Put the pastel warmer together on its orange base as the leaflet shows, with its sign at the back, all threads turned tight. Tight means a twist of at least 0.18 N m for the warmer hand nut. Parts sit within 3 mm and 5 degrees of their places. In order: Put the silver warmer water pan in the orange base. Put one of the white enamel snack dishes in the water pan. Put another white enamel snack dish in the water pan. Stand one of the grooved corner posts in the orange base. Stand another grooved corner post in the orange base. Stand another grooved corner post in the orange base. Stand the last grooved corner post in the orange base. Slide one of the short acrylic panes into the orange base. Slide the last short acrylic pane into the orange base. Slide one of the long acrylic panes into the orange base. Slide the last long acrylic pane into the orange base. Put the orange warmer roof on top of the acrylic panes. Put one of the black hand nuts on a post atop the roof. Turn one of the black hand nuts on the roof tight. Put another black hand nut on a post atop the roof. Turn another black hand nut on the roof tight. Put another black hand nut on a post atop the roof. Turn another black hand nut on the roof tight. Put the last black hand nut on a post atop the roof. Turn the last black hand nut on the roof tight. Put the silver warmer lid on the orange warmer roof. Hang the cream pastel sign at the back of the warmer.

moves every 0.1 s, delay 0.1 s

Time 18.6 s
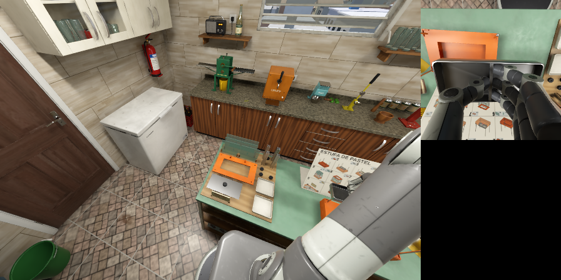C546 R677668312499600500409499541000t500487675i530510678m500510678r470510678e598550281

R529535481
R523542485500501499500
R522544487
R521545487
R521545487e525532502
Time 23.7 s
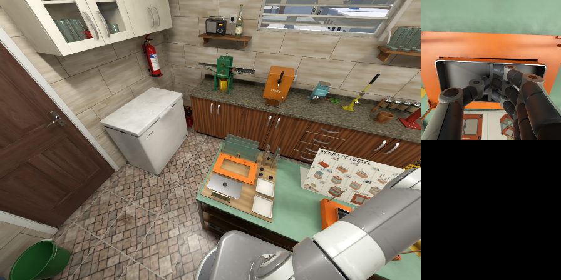C546 R698713299499600499410499544000t500487675i530510678m500510678r470510678e624582282

hold
hold
hold
R500496500
R499493500t500524488i500485493r500485493
R499494500
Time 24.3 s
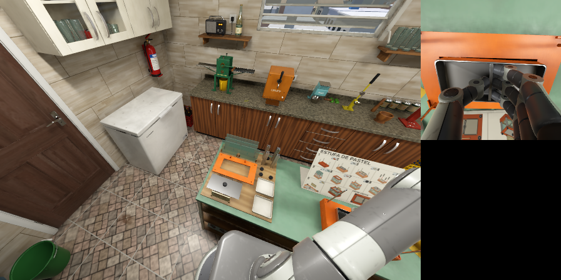C546 R698712299499600499410499543000t500487675i530510678m500510678r470510678e623581282

hold
hold
hold
R501500500499500499500
R501502500
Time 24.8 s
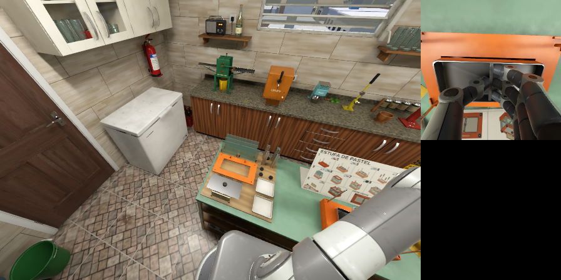C546 R698712299499600498410500544000t500487675i530510678m500510678r470510678e623581282

R500504500
R500504500
R500505500
R499505500
R500499500
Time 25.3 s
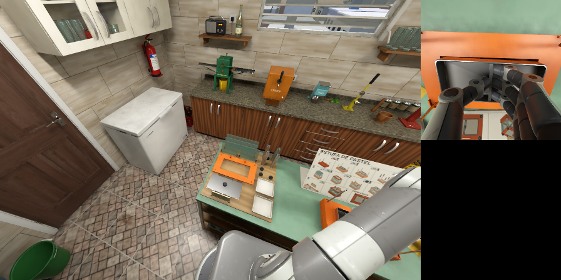C546 R699713299500600498410501543000t500487675i530510678m500510678r470510677e624582283

R500499500
hold
hold
hold
hold
R499496500
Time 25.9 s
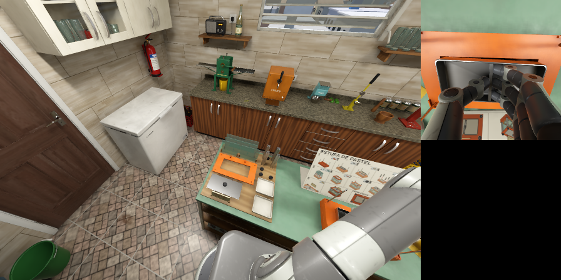C546 R699713299500600498410501543000t500487675i530510678m500510678r470510677e624582282

R499493500
hold
R500497500
hold
R500499500
hold
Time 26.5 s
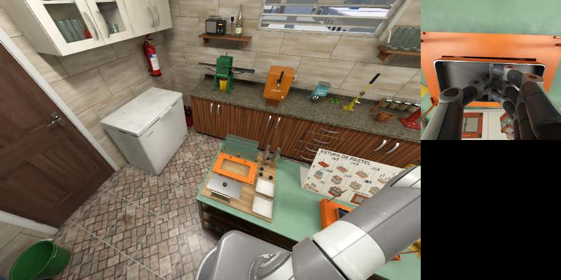C546 R698711299500600498410501543000t500487675i530510678m500510678r470510677e623581282

R499501500499499499500
R499502500499498498500
R499503500499499498500
R500504499
R500505499
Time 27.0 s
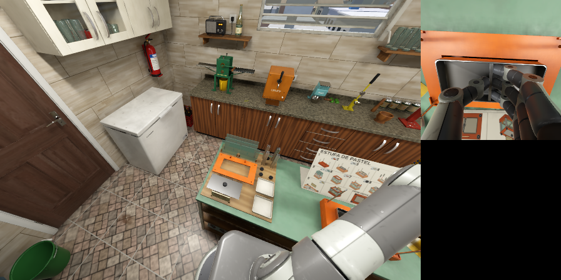C546 R698713299502600496409503542000t500487675i530510678m500510678r470510677e623581283

R500505500
R500499500r500486494
hold
hold
hold
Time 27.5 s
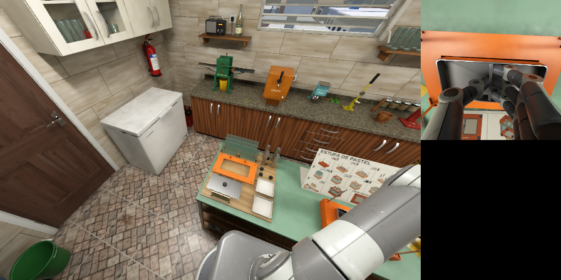C546 R698713299502600497409503542000t500487675i530510678m500510678r470510677e623581283

hold
hold
R500496500
R500493500
hold
hold
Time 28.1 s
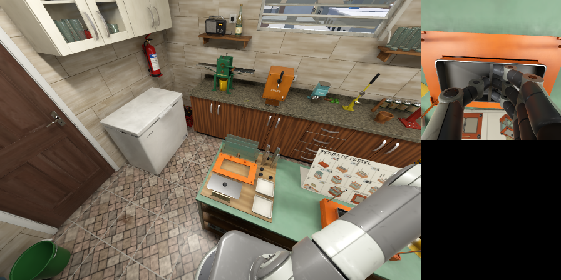C546 R698711299502600497409503542000t500487675i530510678m500510678r470510678e622580283

hold
hold
R502498498502500503500
R504497497504499505500
R504498497503499504500
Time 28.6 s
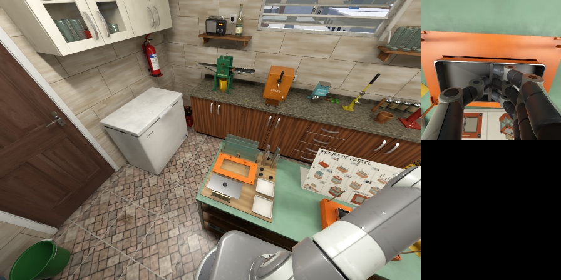C546 R699711298498600499409499542000t500487675i530510678m500510678r470510678e624581280

hold
R499500502501500500500
R499499501
hold
hold
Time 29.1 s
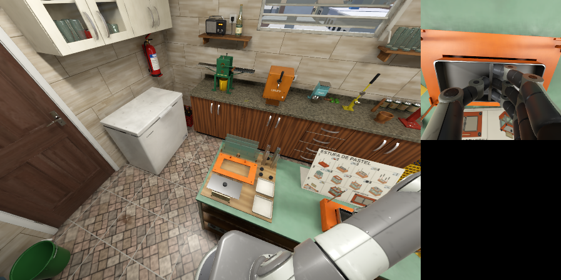C546 R699711298497600501409497541000t500487675i530510678m500510678r470510678e625582279

R500501500
R500503499500501501500
R501504499
R501504499
R500504500
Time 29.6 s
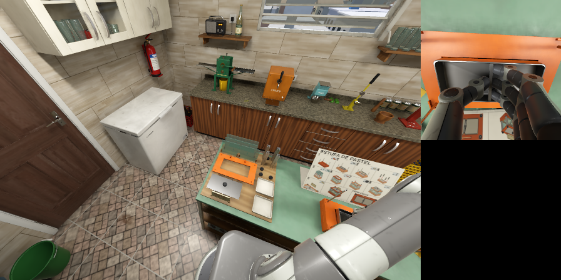C546 R700713298496600501409496542000t500487675i530510678m500510678r470510678e626584279

R499505500
hold
R500501500
hold
hold
R500506500
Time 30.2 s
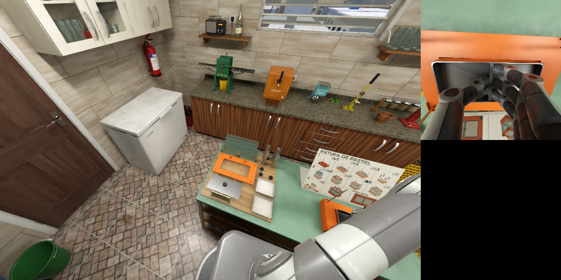C546 R700715298496600501409496542000t500487675i530510678m500510678r470510678e626585279

R500512500
R499513500
R499512500t500523488i500486494
R499513500
hold
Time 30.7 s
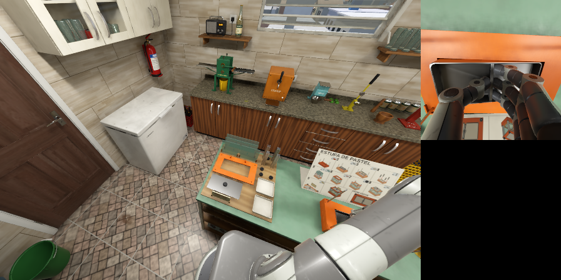C546 R701717298498600501409497542000t500489674i530511678m500511678r470512678e628586280

hold
R502501501500500500500
hold
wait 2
R500500500
hold
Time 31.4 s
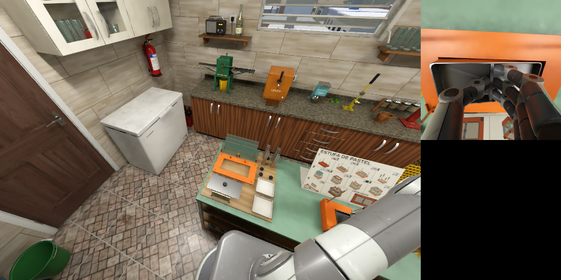C546 R701716298498600501409498542000t500488674i530511678m500511678r470512678e627586279

hold
hold
hold
R500499500
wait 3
R500500500t500515493i500491496m500491496r500491496
Rt500503499i500498499m500498499r500498499
Rt500499500i500501500m500501500r500501500
Rt500497500i500502500m500502500r500502500
Rt500496500i500503500m500503500r500503500
Rt500494500i500506499m500506499r500506499
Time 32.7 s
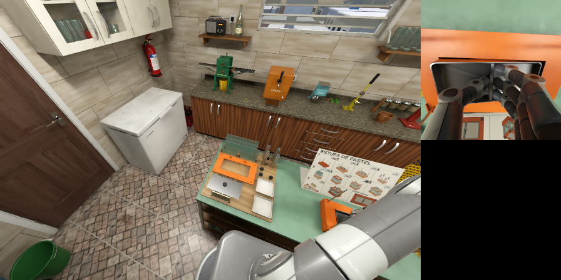C546 R701716298498600501409497542005t500486674i530514678m500514678r470514679e627586279

Rt500492501i500505500
Rt500491502m500503500r500503500
Rt500491502
Rt500492502
Rt500493502
Rt500493502
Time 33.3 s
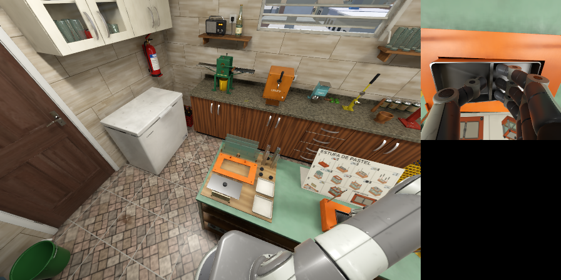C546 R701716298498600501409498542017t500478675i530518678m500518678r470519678e627586279

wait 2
R498509499497499497500
R497516499495499492500t500495503
R495516499495500491500
R496515499496500493500t500497503i500495500m500495500r500495500
R497514498497500497500t500501502
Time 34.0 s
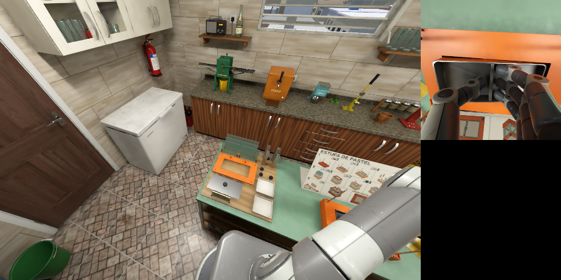C546 R701717299511599495410512541016t500479675i530518678m500518678r470518678e623582286

Rt500503501i500495500m500495500r500495500
Rt500505500i500495500m500495500r500495500
Rt500505500i500495500m500495500r500495500
Rt500504500i500496500m500496500r500496500
Rt500504500i500501500m500501500r500501500
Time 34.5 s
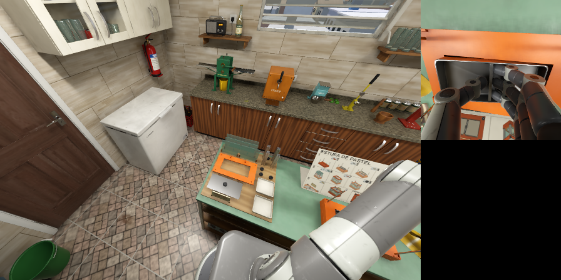C546 R701717299513599494410515541007t500481676i530511678m500511678r470511678e622581287

Rt500504500
Rt500504500
R499514498500500502500
R498514498t500504501
Rt500504499i500498500m500498500r500498500
Rt500513494i500493497m500493497r500493497
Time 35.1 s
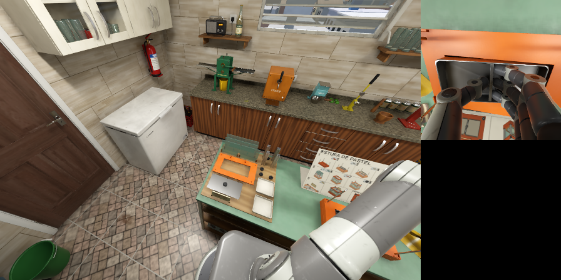C546 R701717299514599494410515541006t500484676i530513678m500513678r470513678e622581287

Rt500522489i500487495m500487495r500487495
Rt500523488i500487495m500487495r500488495
hold
Rm500489496
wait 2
R498509498
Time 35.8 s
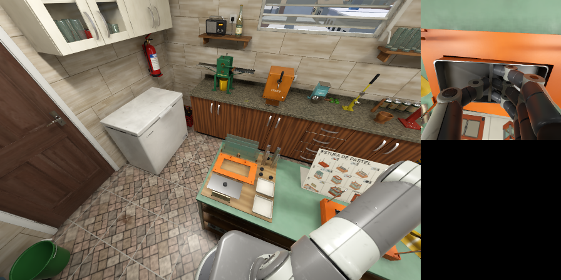C546 R701717299513599494410514541000t500487674i530510676m500510676r470510676e622581287

R498506498
R499503498
R499500498
R499500498
hold
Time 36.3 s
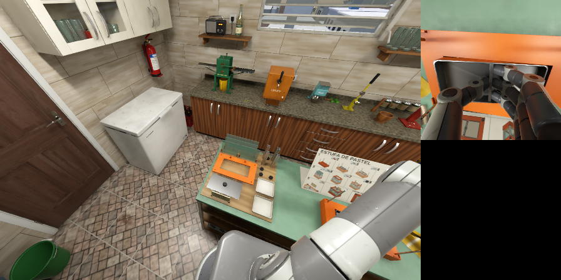C546 R700717298512599494410513541000t500487674i530510677m500510677r470510676e621581286

hold
R499500500
R498499501
R498499502
R498499502
R499500501501500501500
R500501501502500502500
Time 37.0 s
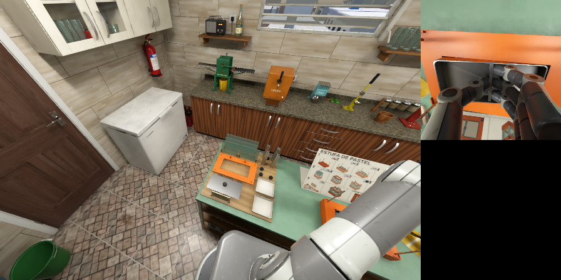C546 R699717299512599494410513541000t500487674i530510677m500510677r470510677e621581286

R500503500502500504500
R500504500502500504500
R501505500502500504500
R501504499502500505500
R501503499502500504500
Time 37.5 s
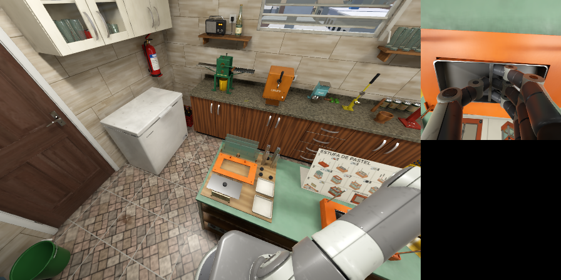C546 R699719299504600497409505541000t500487674i530510677m500510677r470510677e625585282

R500503499502500503500
R500503500501500502500
hold
hold
hold
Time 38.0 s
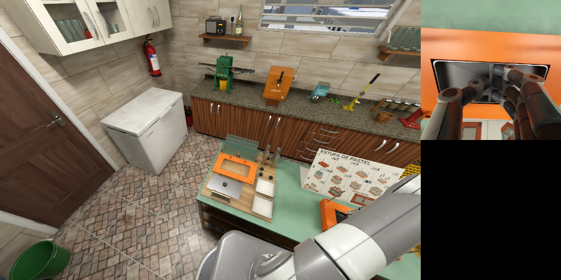C546 R699721299500600500409500541000t500487674i530510677m500510677r470510677e627587280

Rt500511495i500494498m500494498r500494498
Rt500501500i500499500m500499500r500499500
Rt500498500i500502500m500502500r500502500
Rt500497500i500503500m500503500r500503500
Ri500503500m500503500r500503500
Rt500498500
Rt500498500i500502500m500502500r500502500
hold
Rm500502500r500502500
hold
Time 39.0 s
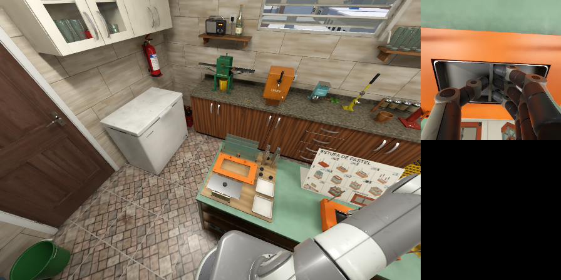C546 R699720299500600499409500541009t500483674i530514677m500515677r470515677e627587280

hold
R499488500
R497476501
R492469506t500499501i500503501m500502501r500502501
R484471510t500494501i500507501m500507501r500507501
R478476515500499501500t500485502i500516501m500515501r500515501
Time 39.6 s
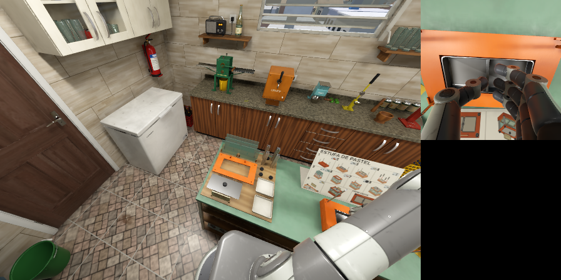C546 R696709301500600500409501541012t500481675i530517678m500517678r470517677e622577281

R473482516t500477501i500521500m500521500r500521500e481478510
R471485517t500472501i500522501m500527501r500523501e479480512
R471486517t500470500i500526500m500529500r500526500
R471487516t500470500i500530500m500529500r500530500
R470488515t500473499i500529499m500526499r500528499
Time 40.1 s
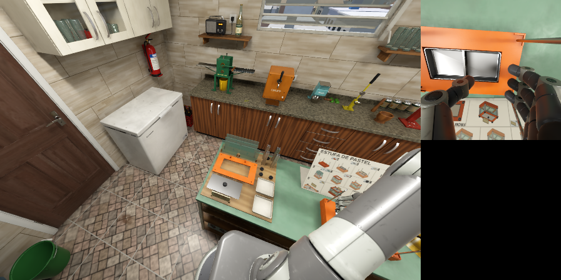C546 R680700310500600500409500541084t500446676i530551679m500553679r470551678e611565285

R468493515
R467498515500499500500r500510500
R466500515t500495500
R466501514m500501500
R466504512
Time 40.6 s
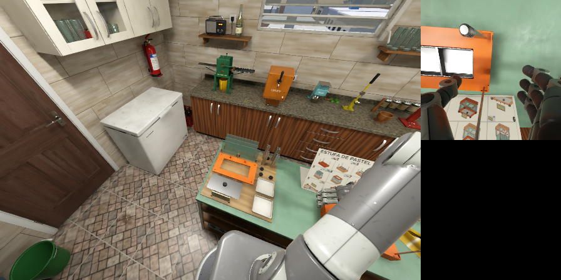C546 R662699318500600500408500540119t500428676i530570678m500570678r470571678e601557288

R466506511
R465507510e484494510
R465507510
R465507509500499500500
R465508508
